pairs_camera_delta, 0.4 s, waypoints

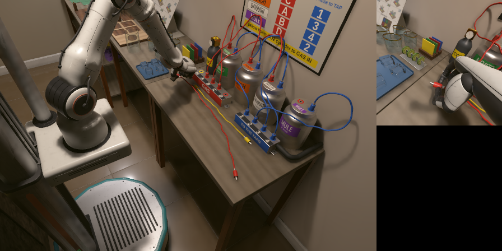R -55 -272 1390, -21 48 85, 68 -55 48, 2, tips 25 49 154, 26 82 156, 9 64 89, -14 60 80, -31 59 72. Base. Camera 866, 2 -69 -72

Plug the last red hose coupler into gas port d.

position x=+18 y=-7 z=-99 rotation rx=+4.1 ry=+0.6 rz=-26.3 grip=-2 thumb thumb_x=+2 thumb_y=+13 thumb_z=-6 index index_x=+3 index_y=-12 index_z=-7 middle middle_x=+0 middle_y=+0 middle_z=+0 ring ring_x=-1 ring_y=+1 ring_z=-1 little little_x=+1 little_y=+0 little_z=+0 | base forward=+0 left=+0 turn_left=+0.0
